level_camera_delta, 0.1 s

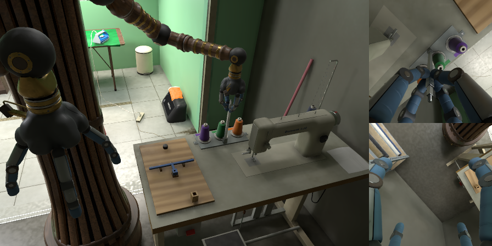R -252 457 418, 0 100 0, 90 0 45, 195, tips 0 -110 179, 109 0 179, 0 109 179, -109 0 179. L 259 762 1171, 0 100 0, -95 0 -30, 10, tips 0 13 179, 15 0 180, 0 -17 179, -15 -1 180. Base. Camera 1010, 2 60 80, 100 -3 0

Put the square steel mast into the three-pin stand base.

R500500500500500500500 L501479500500500500504t500504499i503500499m500497499r497500499 B500500500
